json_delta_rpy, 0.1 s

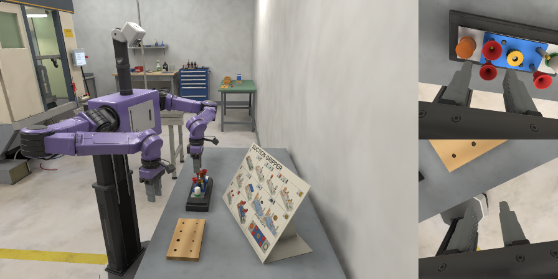R 391 -330 162, 0 0 -100, 1 -100 0, 33. L 417 -4 131, -1 0 -100, 27 -96 0, 46. Base. Camera 913 -1056 689, -36 87 -34, 93 37 -2

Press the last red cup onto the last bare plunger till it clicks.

{"left": {"position": {"x": 7.3, "y": 16.6, "z": 4.0}, "rotation": {"roll": 0.0, "pitch": 0.0, "yaw": 1.5}}}
